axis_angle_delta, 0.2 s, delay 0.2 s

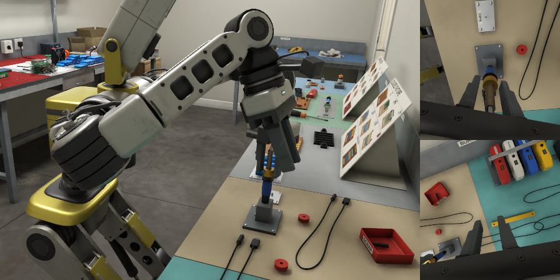R 481 -321 277, 41 -9 -91, -22 -98 0, 28. L 442 -59 141, 0 0 -100, 91 -41 0, 35. Base. Camera 465 -912 517, -18 92 -35, 98 21 5

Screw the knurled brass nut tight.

left position: 0.0 0.0 0.0; rotation: 0.00 0.00 1.00 20.7; gripper: 0.1
base: 0.0 0.0 0.0
